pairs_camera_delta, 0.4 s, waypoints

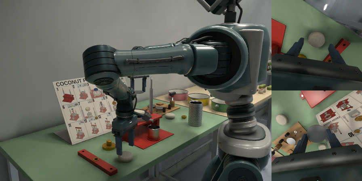R 14 -1 1319, 0 97 23, -90 10 -42, 56. L -39 219 926, 1 97 24, -50 21 -84, 75. Base. Camera 485, 0 -97 -24

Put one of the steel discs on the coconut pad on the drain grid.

R: position x=-16 y=+36 z=-136 rotation rx=+0.0 ry=-18.4 rz=-4.6 grip=-4 | L: position x=+0 y=+0 z=+0 | base forward=+0 left=+0 turn_left=+0.0
